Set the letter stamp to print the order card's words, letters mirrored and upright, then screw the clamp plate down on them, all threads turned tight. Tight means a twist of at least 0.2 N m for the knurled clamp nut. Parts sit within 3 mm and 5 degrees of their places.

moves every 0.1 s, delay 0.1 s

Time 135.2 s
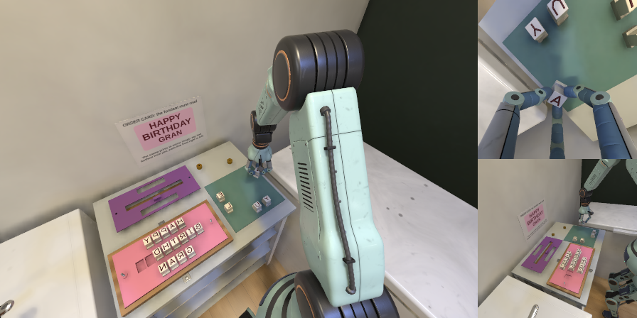C547 R518658380500600500418500558023t500482646i518510646m482510646e526530322

R453499459500528500500
R453500458500529501500
R452500458500530501500
R453500459500529501500
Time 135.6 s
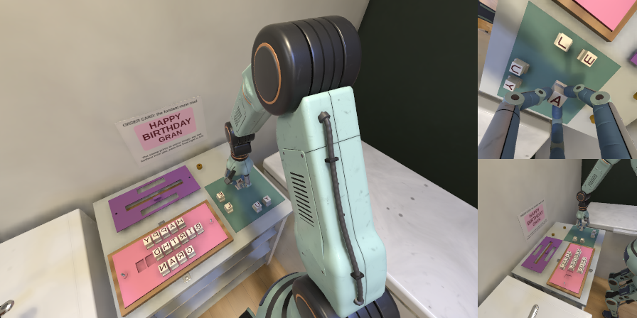C547 R498656363501600500448500585023t500482646i518510646m482510646e518525312

R452500459499529501500
R453500458499529501500
R453500458500529501500
R452500458500530501500
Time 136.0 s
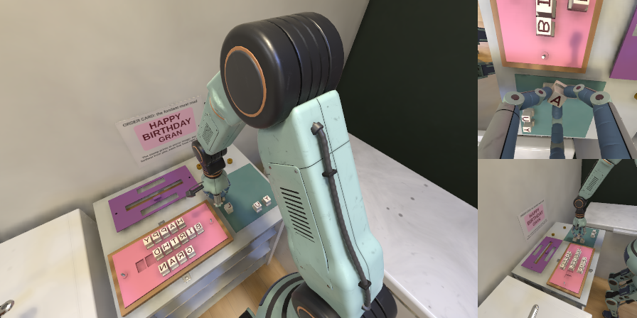C547 R478656345501600500488500599023t500482646i518510646m482510646e510523304

R452500458499530501500
R452501459499529501500
R453501459499528501500
R451500458500530501500
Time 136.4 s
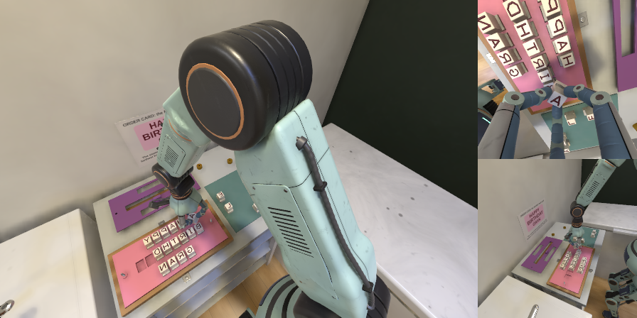C547 R457656327501600500532499595023t500482646i518510646m482510646e500524297

R452500459500529501500
R454501460499528501500
R458503463499526501500
R468511472500520501500
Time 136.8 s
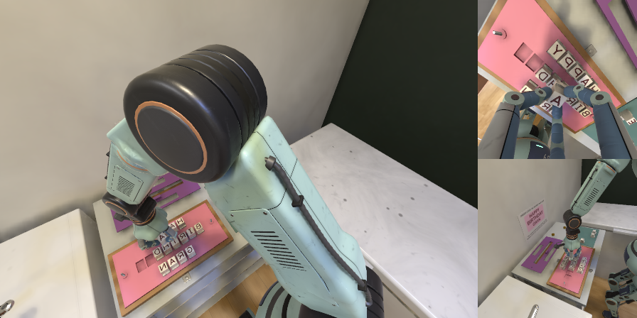C547 R437656309501600500568499573023t500482646i518510646m482510646e490527290

R479519482500513501500
R490520492499507501500
R497516498
R500509500
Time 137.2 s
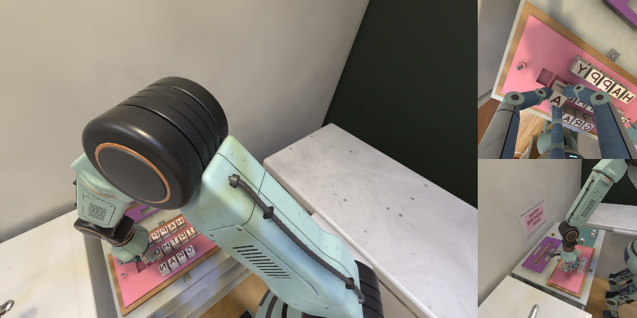C547 R427663300501600500582499557023t500482646i518510646m482510646e481533287

hold
hold
hold
Ri490496496m510496496
hold
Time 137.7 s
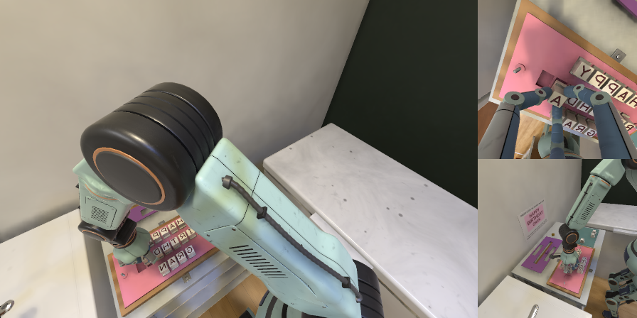C547 R427665300500600500583500556023t500482646i518510646m482510646e480534287

hold
R501504501500499501500
R501508501500498501500
R501509500
R501507500
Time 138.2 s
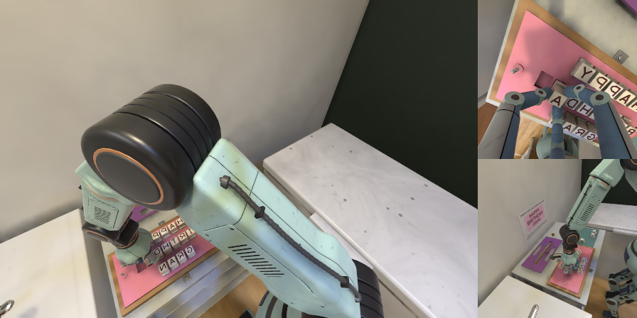C547 R427667300499600500582501558023t500482646i518510646m482510646e479535288

R501506500
R500506500
R500504500
hold
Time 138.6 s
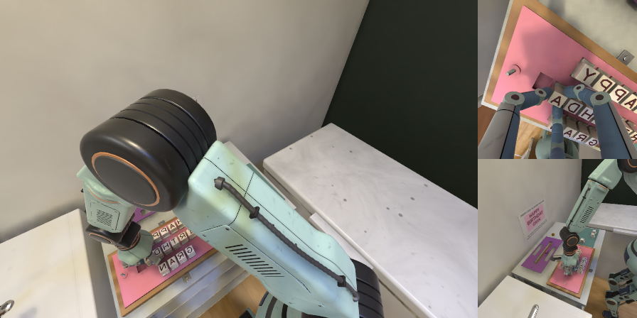C547 R427670300499600499582501558023t500482646i518510646m482510646e478537288

hold
Rt500505498i492497497m508497497
Rt500502499i497499499m503499499
Rt500499500i501500500m499500500
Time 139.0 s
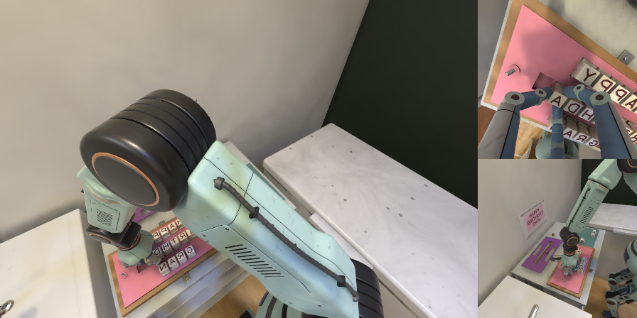C547 R427670300499600500582501558024t500482646i518510646m482511646e478537288

Rt500497500i503501500m497501500
Rt500496500i503502500m497502500
hold
Rt500497500i500501500m500501500
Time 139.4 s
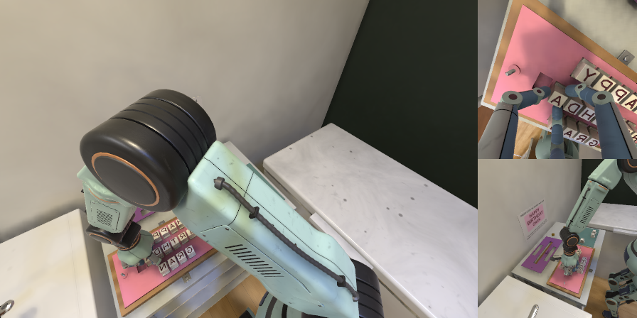C547 R427670300499600500582501558030t500479646i521512646m479512646e478537288

Rt500497500i501500500m499500500
hold
Rt500498501
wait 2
R500491500
R502481501
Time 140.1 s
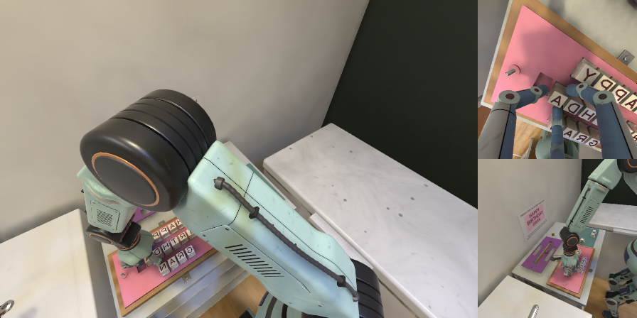C547 R427670300499600500582501558034t500475647i522512646m478512646e478537288

R513477507
R526479515
R541486523
R552495528
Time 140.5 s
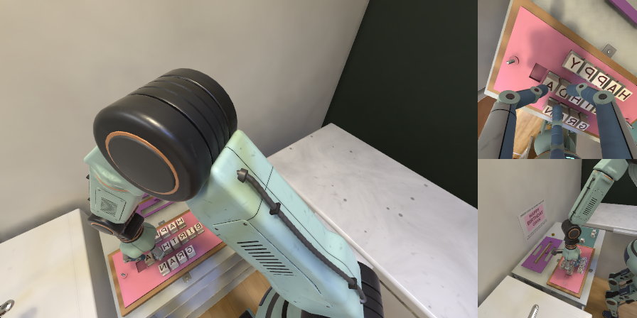C547 R433661303499600500582501558034t500475647i522512646m478512646e486530288

R557499532
R556500532
R556500531
R557500531500501499500
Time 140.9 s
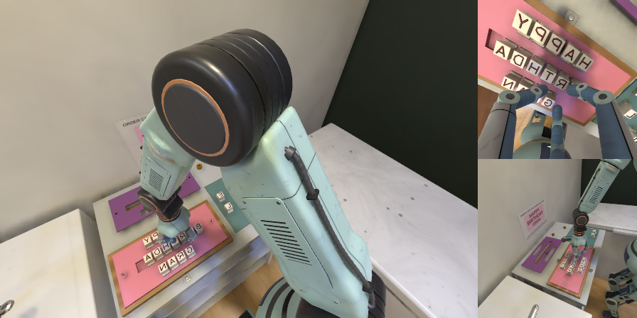C547 R456660316498600499582502558034t500475647i522512646m478512646e498524294

R556501531
R557501532
R557500532501500498500
R556500532
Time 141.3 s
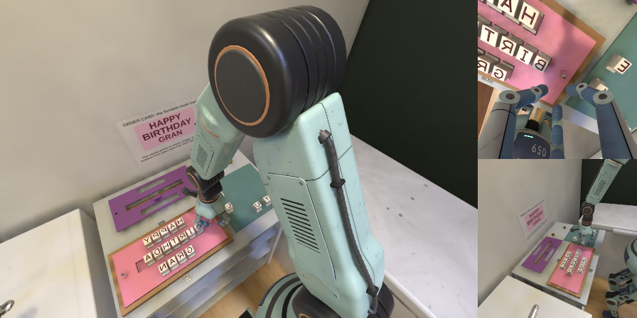C547 R481660330498600499582502557034t500475647i522512646m478512646e510520300

R557500532
R556500532
R556500531501501499500
R553501530
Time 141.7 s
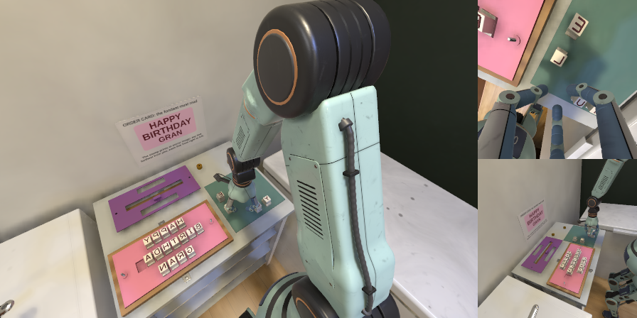C547 R505660343499600499582501557034t500475647i522512646m478512646e521520305

R546505526
R536509521
R521512514
R509513506
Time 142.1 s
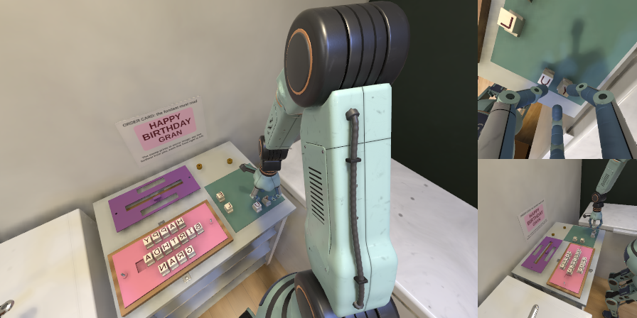C547 R525662354499600500583501556034t500475647i522512646m478512646e529522312

R502508502
R501503500
hold
R500500500
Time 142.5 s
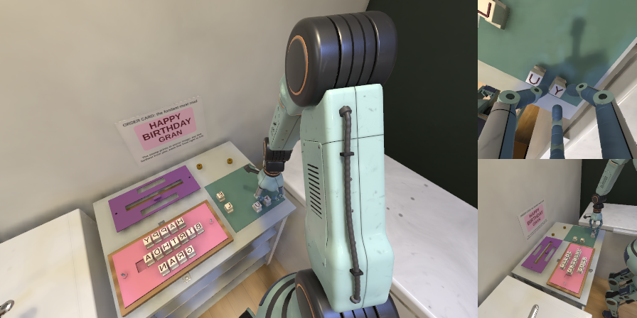C547 R528665356500600500583500556034t500475647i522512646m478512646e530525316

hold
hold
hold
R502508501
R504515502
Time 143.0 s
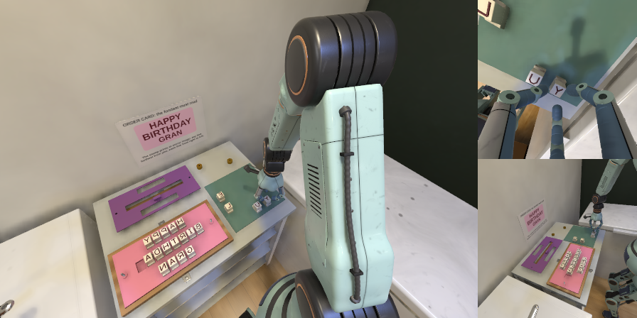C547 R528666356500600500583500556034t500475647i522512646m478512646e530525316

R503516502
R501514500t500505500i496498501m503498501
R499508499
Rt500505500i496498500m504498500
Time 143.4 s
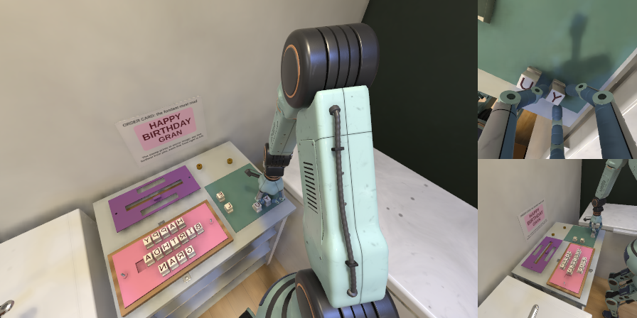C547 R529672356500600500583500556031t500477647i521511647m479512647e530529321

R498500499t500503499i496498498m504498498
Rt500506498i493496497m508496497
Rt500508496i490495495m510494495
Rt500507497
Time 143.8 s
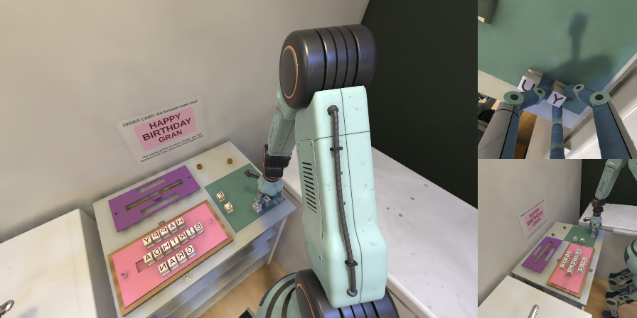C547 R528672356500600500583500556025t500480646i518510646m482510646e529529321

Rm509495496
Ri491495496
R500498500t500507497i490495495m510495495
R500491499
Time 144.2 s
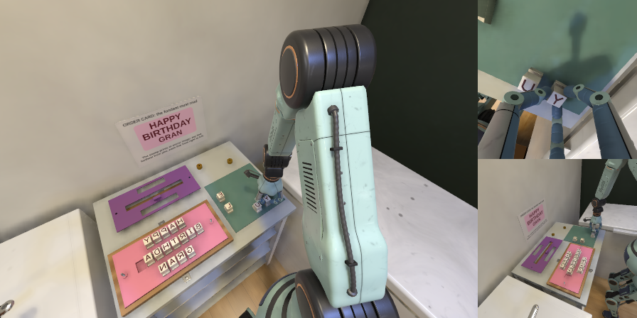C547 R528672356500600500583500556024t500481646i518510646m482510646e529529321

R499482499
R496471497
R490465494
R476472486
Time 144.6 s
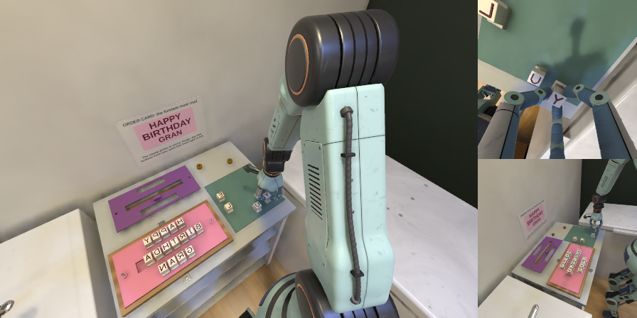C547 R527663355500600501583500556024t500481646i517510646m482510646e529524315

R462483479
R452493474
R447498471
R447500470
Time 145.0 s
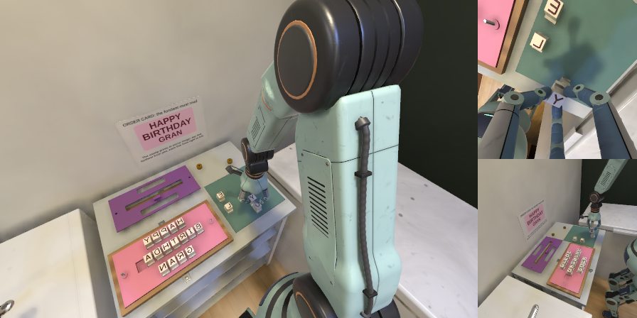C547 R510656345500600501583499556024t500481646i517510646m482510646e524518304

R446500470
R445501469
R445501469
R445500469
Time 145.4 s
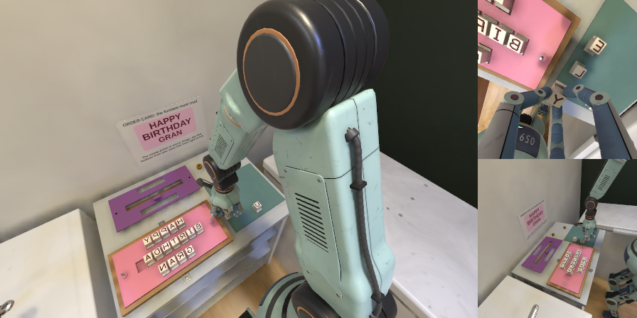C547 R487656332501600501583499556024t500481646i517510646m482510646e515518298

R445500470
R445501469
R445501469
R445501469
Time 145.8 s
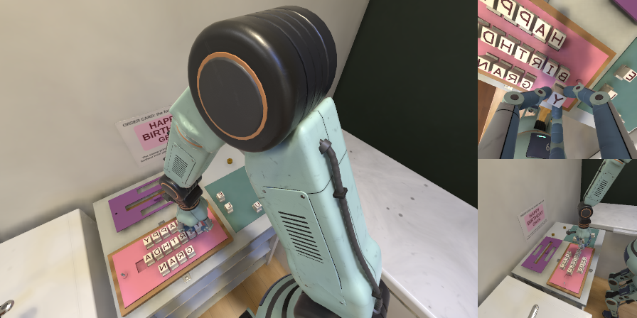C547 R463656319501600501583499556024t500481646i517510646m482510646e505520293

R445501470
R445501470
R446500470
R448501471
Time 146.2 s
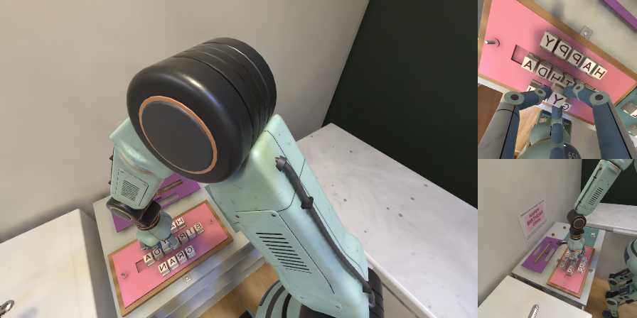C547 R440656306501600501583499556024t500481646i517510646m482510646e493525289

R453504474
R465513481
R478520488
R490520494
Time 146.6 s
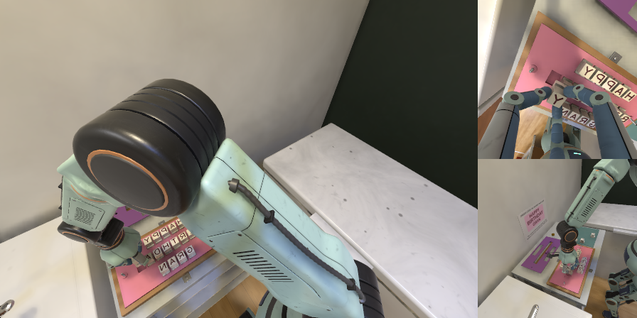C547 R422660296501600500583499556024t500481646i517510646m482510646e481532285

R498515499
R500508501
hold
R500500500
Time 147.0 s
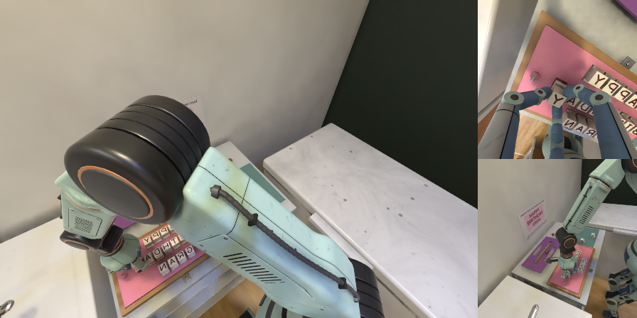C547 R420665296500600500583500556024t500481646i517510646m482510646e477536285

hold
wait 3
R501505501499498501500
R502509501
R502509501499499501500
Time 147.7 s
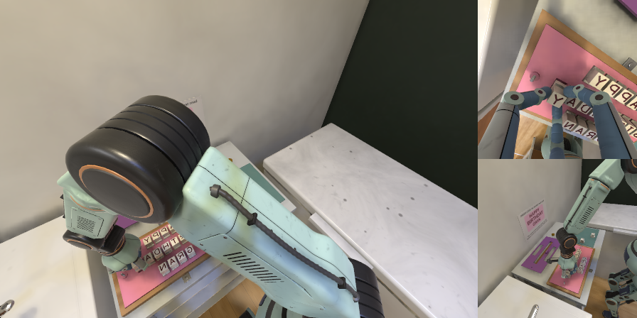C547 R421667296499600499582501558024t500481646i517510646m482510646e477537285

R501507500
R500507500
R500506500t500508497i491495496m511496496
R500504500
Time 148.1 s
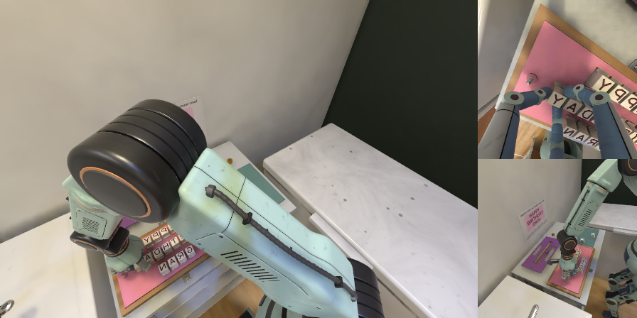C547 R421670296499600499582502558024t500481646i517510646m482510646e475538286

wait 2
Rt500505498i493496497m508496497
Rt500502499i497499499m503499499
Rt500499500i501501500m499500500
Rt500497500i502502500m497502500
Rt500496500i503502500m497502500
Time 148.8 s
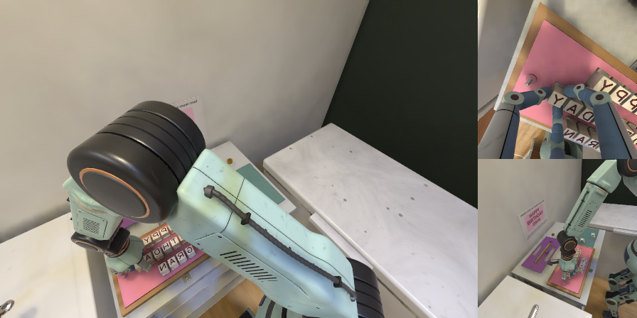C547 R421670296499600499582502558025t500481646i519510646m482511646e475539286

Ri502501500
Ri501500500m499500500
Rt500498500i501500500m499500500
hold
Ri501501500
Rt500499500
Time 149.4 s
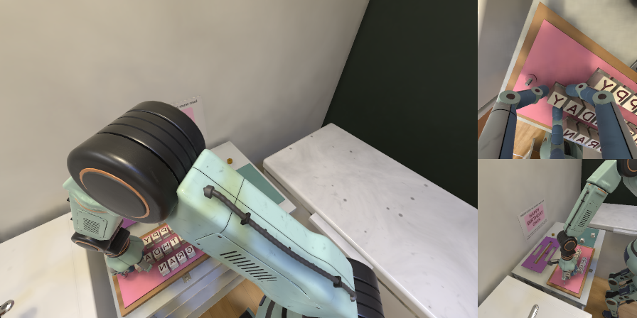C547 R421670296499600499582502558034t500476646i522512646m478513646e475539286

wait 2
R500491500
R500482500500498500500
R500478503500492500500
R500478508500483499500t500494500i505503500m495503500
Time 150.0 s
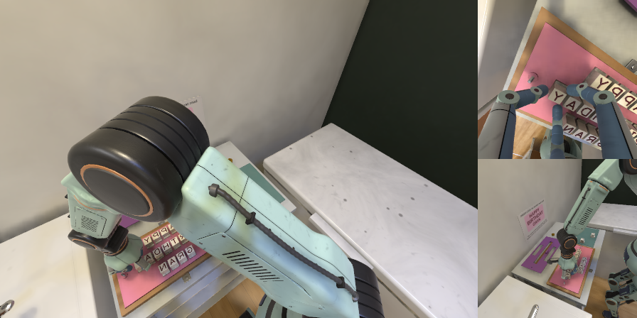C547 R421667296499600499581502559034t500475646i522513646m478513646e477537286

R499485515500471499500
R498493521500460500500
R497499523501455500500
R497500524501451500500
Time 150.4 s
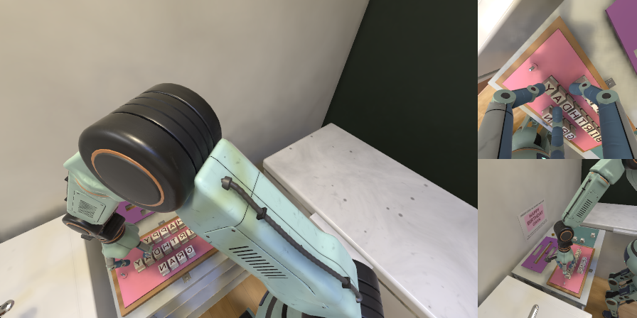C547 R420660302499600498551502586045t500469646i526515646m474515646e480534288

R497500524501450501500
R498500524500451500500
R498500525501451500500
R497500525501450500500
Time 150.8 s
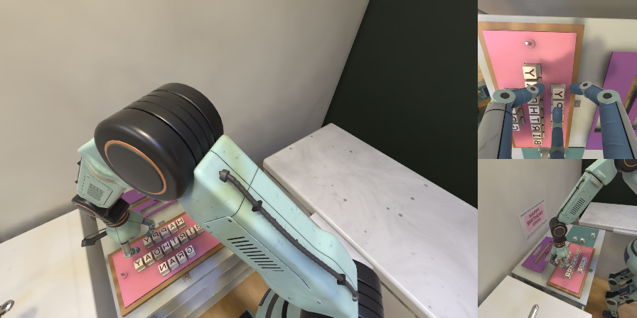C547 R419660312500600499480501598046t500469646i527515646m474515646e479537292

R497500524501450500500
R498500524500451500500
R497500524500451500500
R497500524501451500500
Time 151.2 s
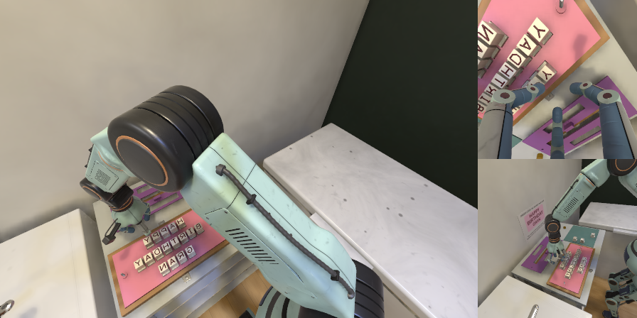C547 R418660323500600499419500559046t500469646i527515646m474515646e479540297

R497501523501451500500
R498500524501449500500
R498500524500449500500
R498500525500450500500
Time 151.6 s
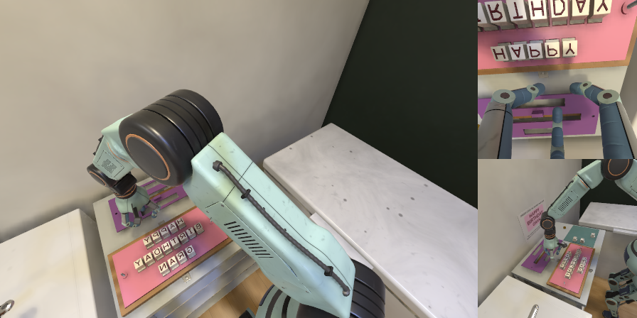C547 R417660333500600499401500489046t500469646i527515646m474515646e478544302

R497500525501450500500
R497500524501450500500
R497500523501451500500
R498500524500451500500
